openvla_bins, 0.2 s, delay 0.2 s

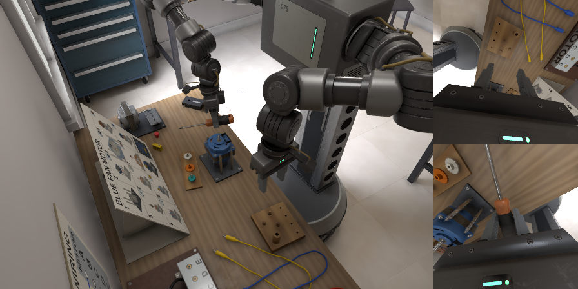R -2 -83 1185, 16 79 60, 1 -61 80, 32. L 140 93 835, 5 67 74, -82 45 -36, 50. Base. Camera 895, -5 -68 -74

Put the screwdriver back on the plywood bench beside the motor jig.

129 136 141 136 105 116 62 128 128 128 128 128 128 116 128 128 128
